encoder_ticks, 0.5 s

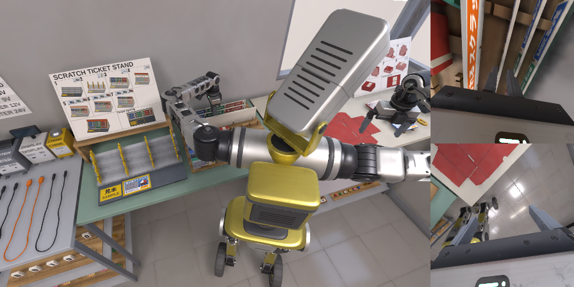R joints 25 104 -5 125 -67 99 -147, 285 -373 277, 0 0 -100, 0 -100 0, 110. L joints 82 46 -92 73 87 -81 -34, 532 316 76, 0 0 -100, 87 49 0, 20. Torso joints 455. Base. Camera -371 97 852, 64 16 -75, 20 -98 -3
2333,3231,1995,3468,1282,3178,376,110,2984,2577,1006,2873,3037,1122,1657,20,455,0,0,2048

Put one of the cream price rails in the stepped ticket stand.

2334,3231,1993,3468,1281,3178,376,110,2945,2560,976,2844,3032,1184,1650,20,456,0,0,2048
